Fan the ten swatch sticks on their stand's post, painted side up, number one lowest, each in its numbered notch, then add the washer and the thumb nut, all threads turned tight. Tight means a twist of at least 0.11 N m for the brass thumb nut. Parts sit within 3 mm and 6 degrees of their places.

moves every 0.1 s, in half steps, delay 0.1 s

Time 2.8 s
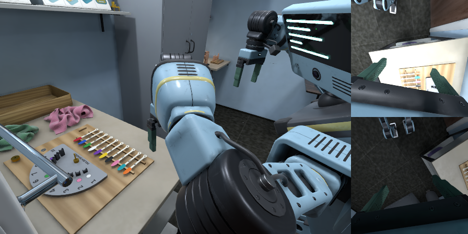C530 R575558420501600500420501440110e642528447 L502585354500600500421500439110e520547281

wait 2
B501498502
B502497505
B502495507
B503494509
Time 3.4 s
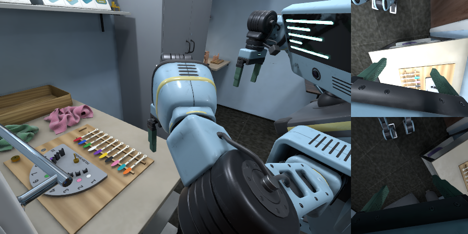C530 R575558420501600500421500439110e642528448 L502585354500600500421500438110e520547281

B504492511
B505491513
B505489515
B506487518
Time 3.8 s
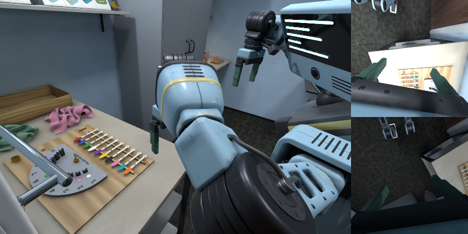C530 R574558421501600500423501436110e640528451 L504585352500600500423500436110e524547280

B507486520
B508485522
B508484523
B509482525
